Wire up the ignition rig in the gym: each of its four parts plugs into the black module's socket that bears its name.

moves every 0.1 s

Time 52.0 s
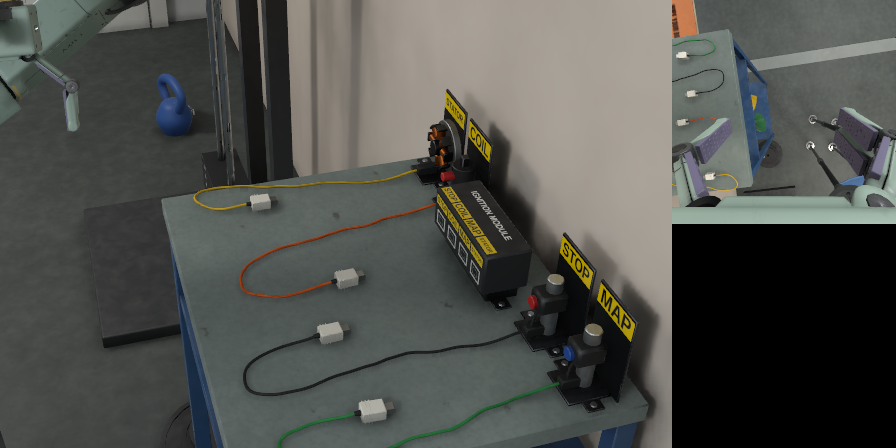C537 R408651489509594466401503484120e425637587

R500500500500500500460
R507503501500498500460
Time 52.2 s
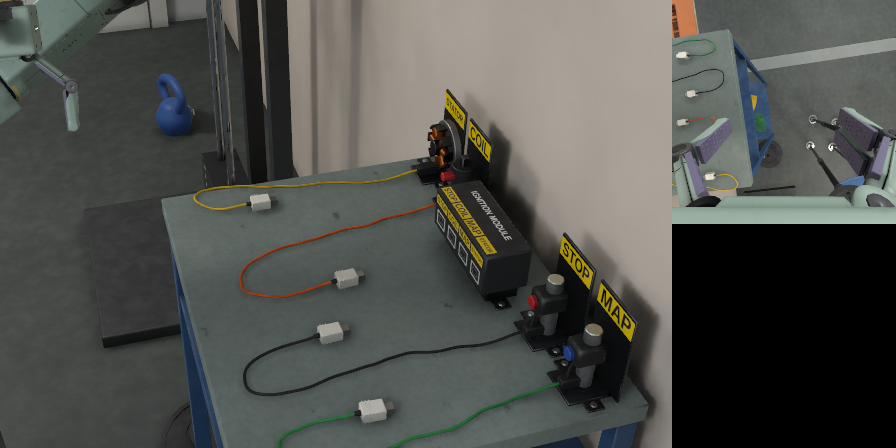C537 R408651489509594466401503484119e425637587

R519507504500495500460
R533512507499489499460
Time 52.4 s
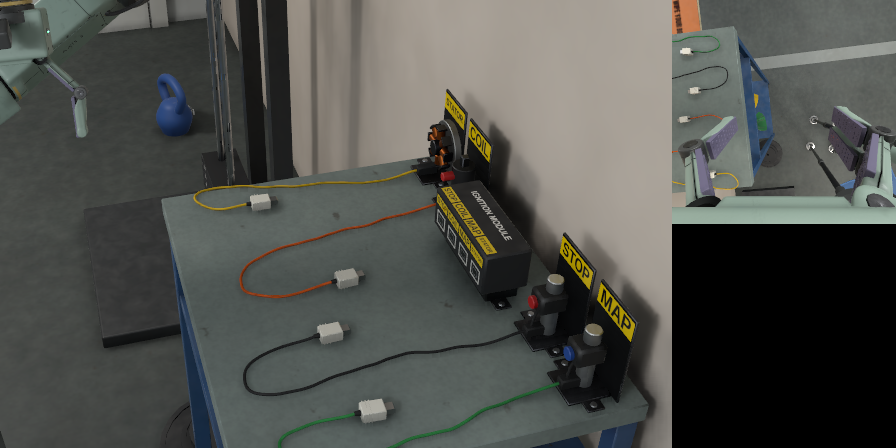C537 R412653490510594466402503480106e424638588

R543516509498484499460
R549520511498479498460
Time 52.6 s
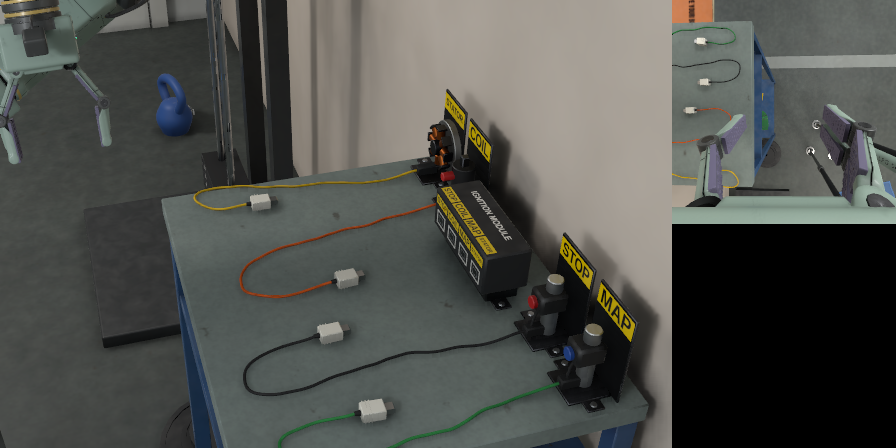C537 R422657492515593466406503467088e423640592

R553522512499476498460
R553522511499473497460
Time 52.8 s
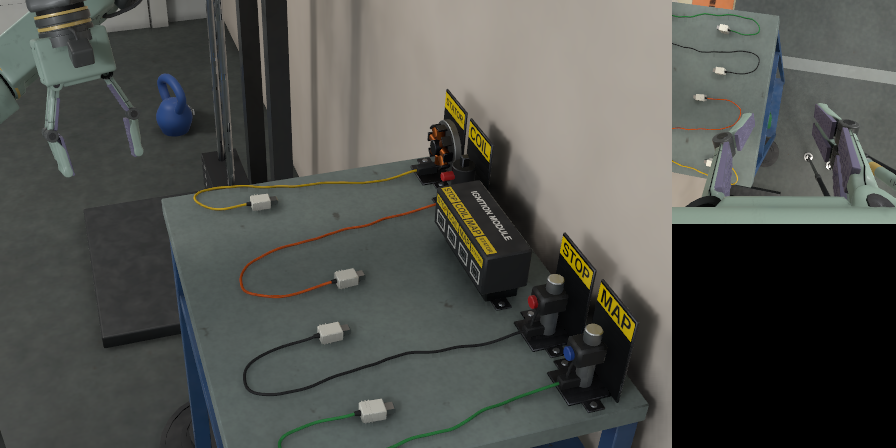C537 R433661495522593469413504451070e420642595

R553523511498470497500e489498510
R551524511498469496500e491496507
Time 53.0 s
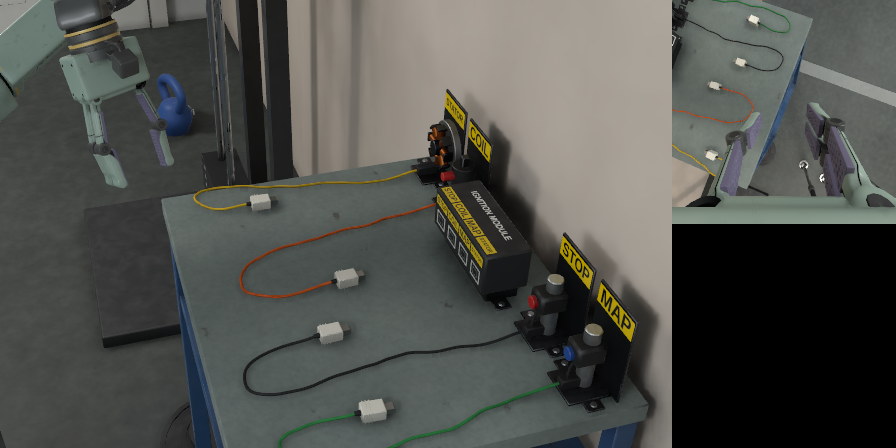C537 R443666497530592473425505434052e418641597

R552525512498468496500e501503501
R552526512498466496500e508505496
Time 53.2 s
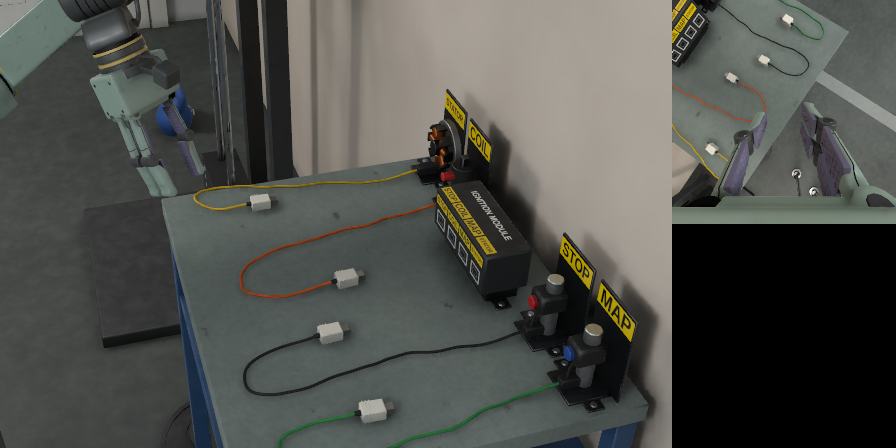C537 R454671500537591480442506419044e418642598

R551526511497467497500e511505492
R550527511497467497500e516511489
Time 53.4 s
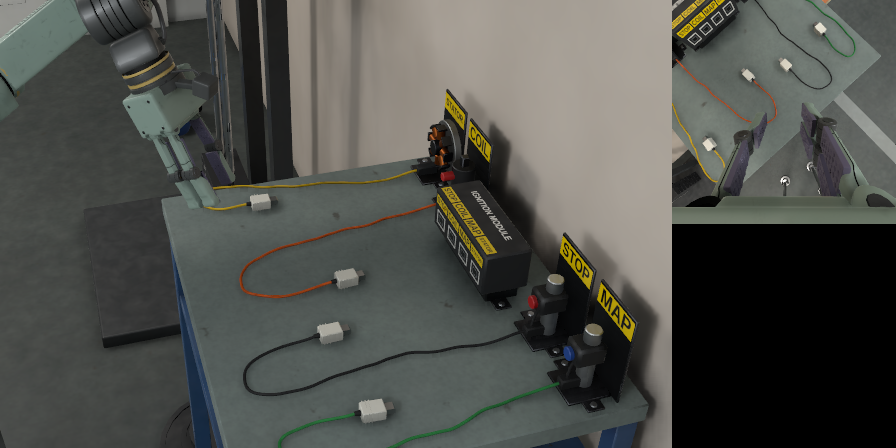C537 R464677502542590487462505407044e420643596

R550528511498467497500e517509486
R550531511498467497500e517506483
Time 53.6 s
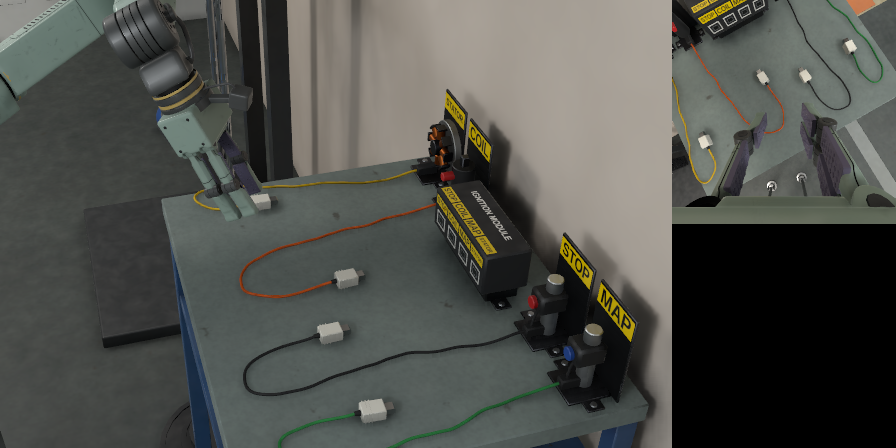C537 R474683505545589496485504401044e424645594

R549532511498469496500
R545533510498472496500
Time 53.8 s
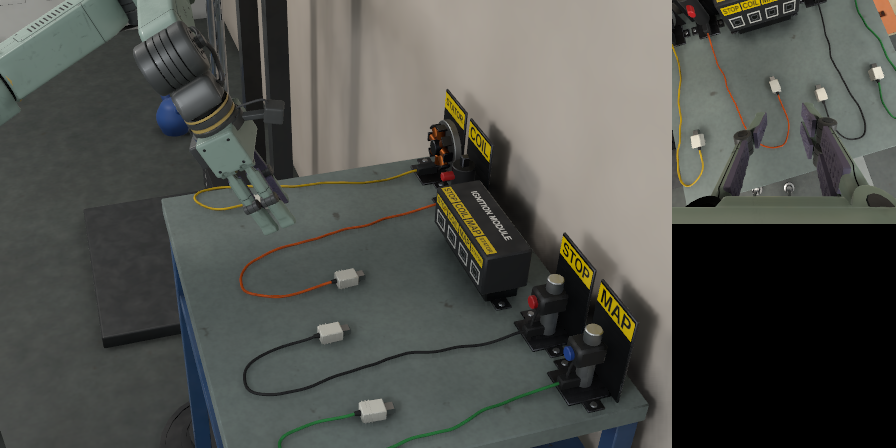C537 R484690507547588505506503400044e427646590

R544536510498475497500
R540537508499479498500
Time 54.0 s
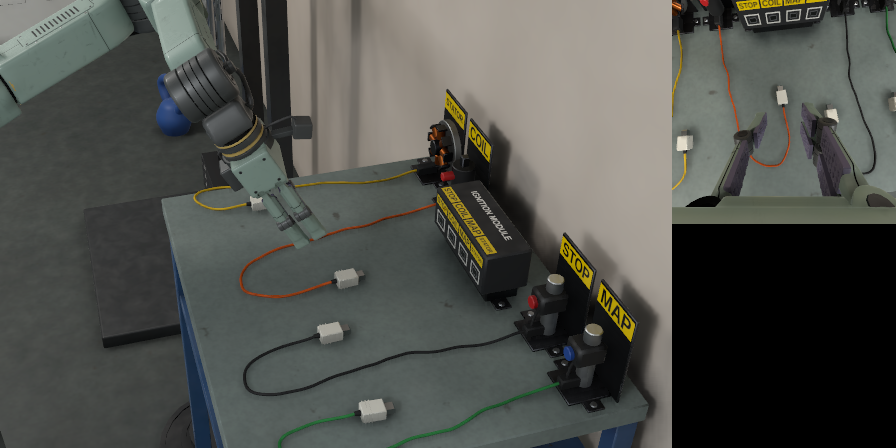C537 R492697509547587512522501403044e430648587

R535539507499482498500
R525535505499488498500
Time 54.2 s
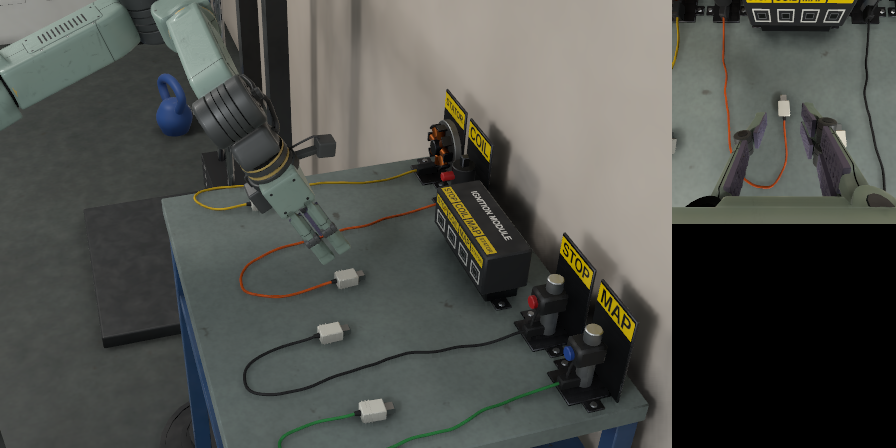C537 R499705511546587517534501406044e434651583

R515528503
R507519501
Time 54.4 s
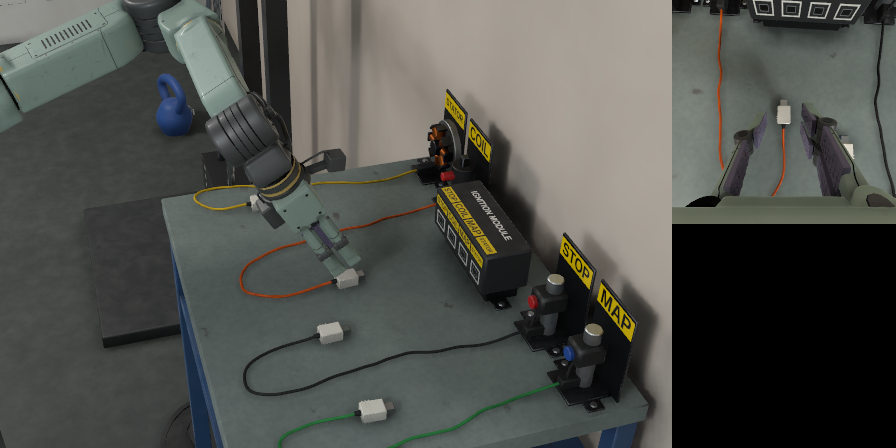C537 R502710511546587518536500407044e435654582

R503511500
R501505500
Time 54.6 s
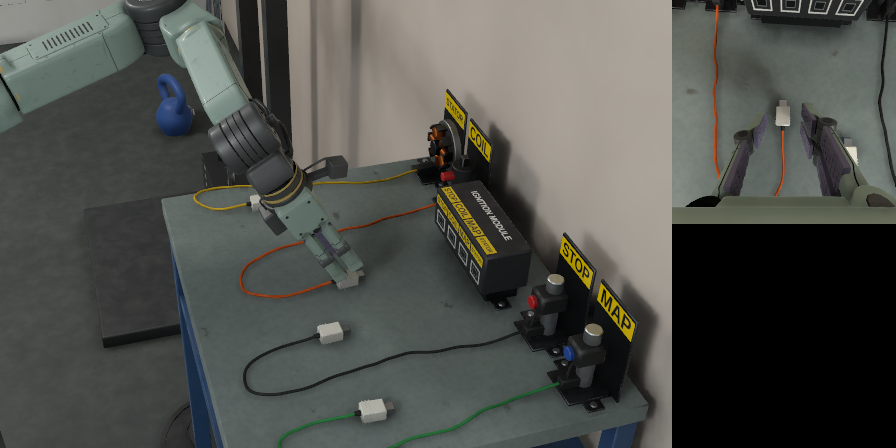C537 R502712511546587518536500407044e436655582

hold
hold
R500504500500500500493
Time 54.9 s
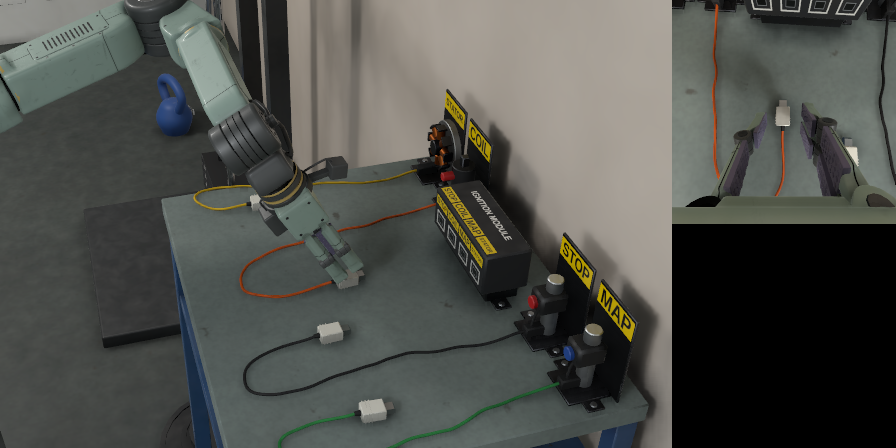C537 R502712511547587518536500407044e436655582

R499509501
R499513501
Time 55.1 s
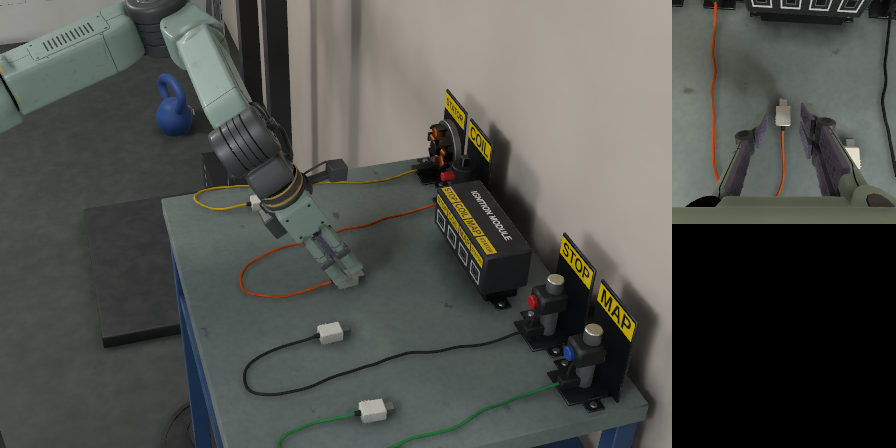C537 R502714511547587518536500407039e436656582

R499515501
R500514500
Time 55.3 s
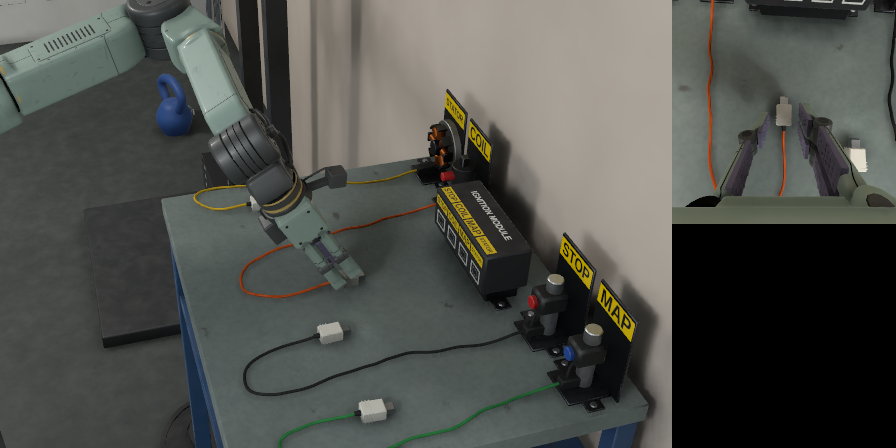C537 R502716512547587518536500407037e436657583

R500511500500500500463
R500506500
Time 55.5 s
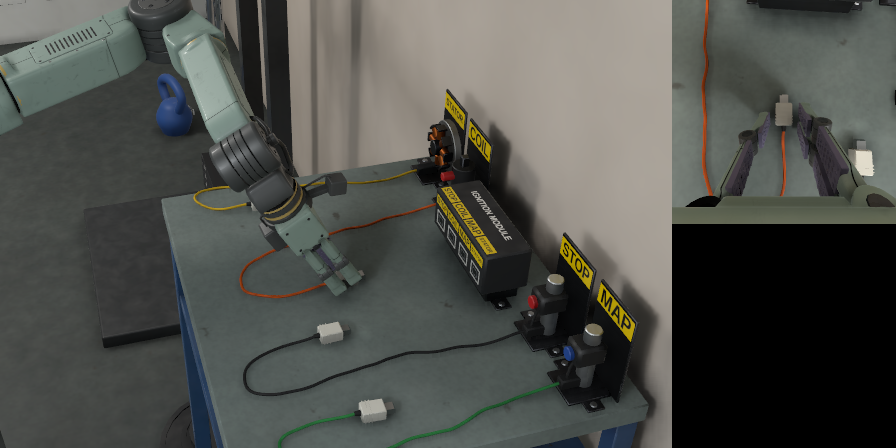C537 R502719512547587518536500407034e436659583

R500503500
R500501500
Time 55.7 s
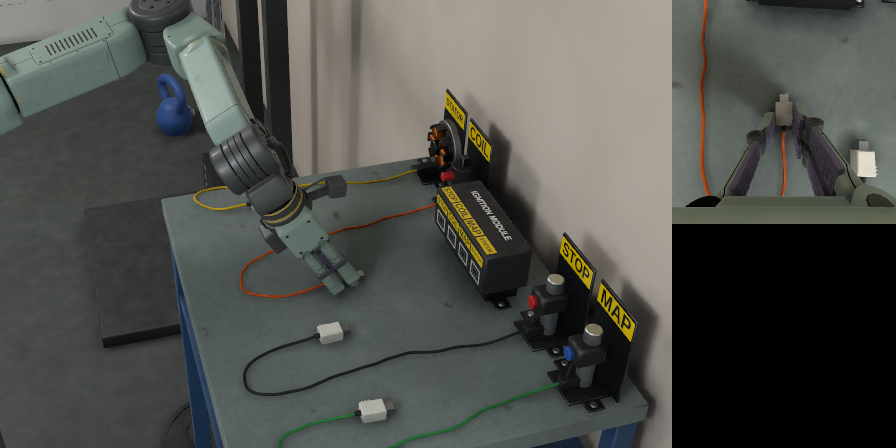C537 R502720512547587518536500407022e436659583

hold
hold
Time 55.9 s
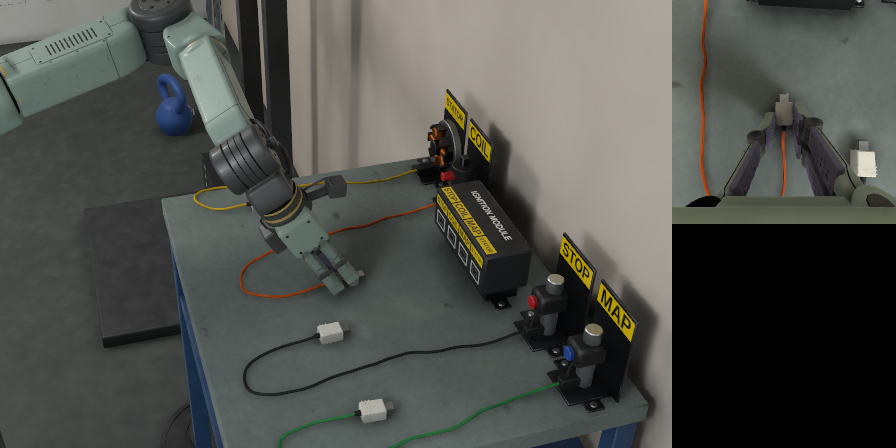C537 R502720512547587518536500407022e436659583

R503491501
R507482502500501500500
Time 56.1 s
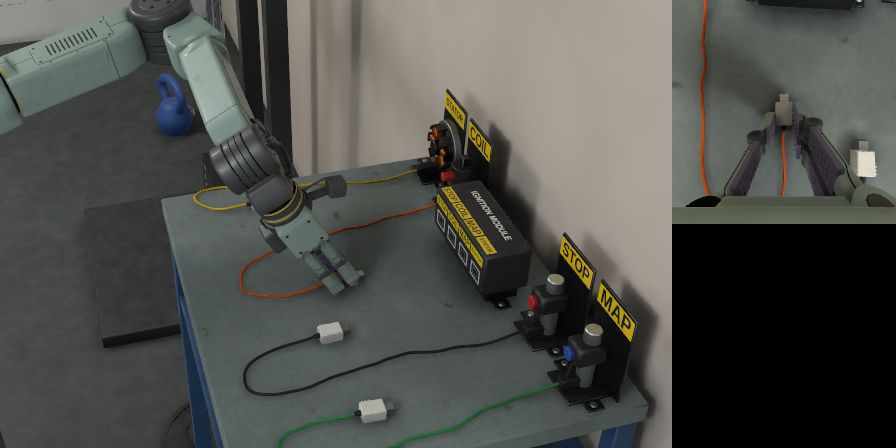C537 R502720512546587518536500407021e436659583

R516474505
R525473508500502500500
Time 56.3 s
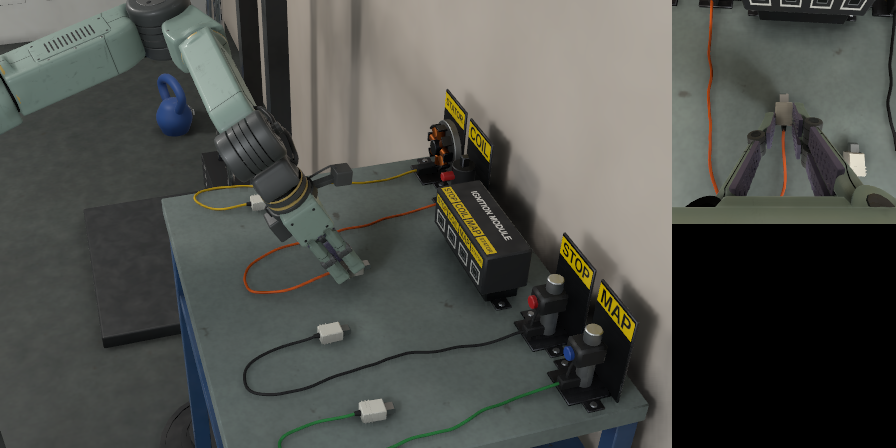C537 R505714513547587518535500406021e436656583

R534480511500502500500
R540490512500503499500
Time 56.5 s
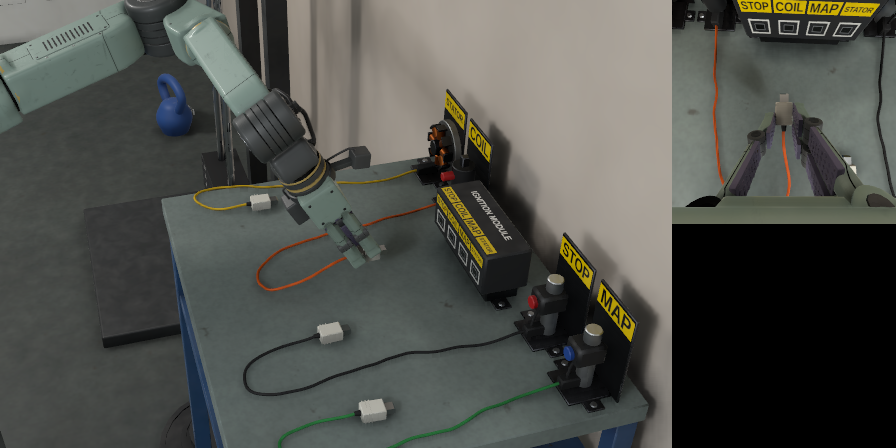C537 R511709515546587517534500406021e436655582

R540498512
R537502511500502499500
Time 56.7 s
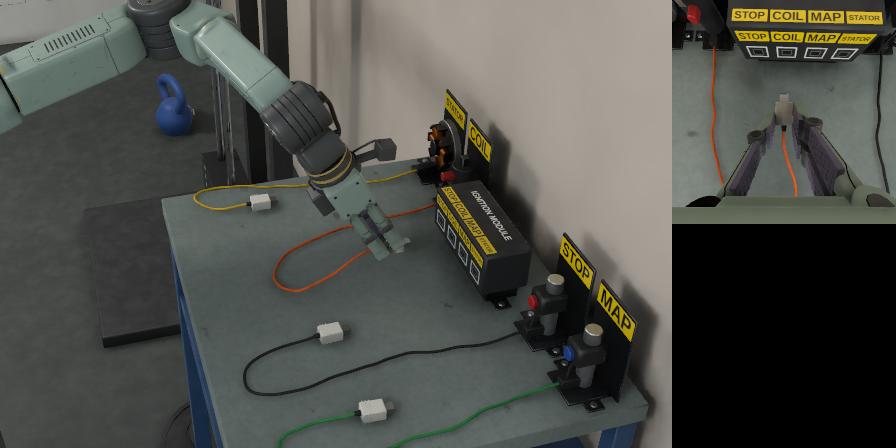C537 R518708517547587516532500405021e437656580

R529502508
R521502507
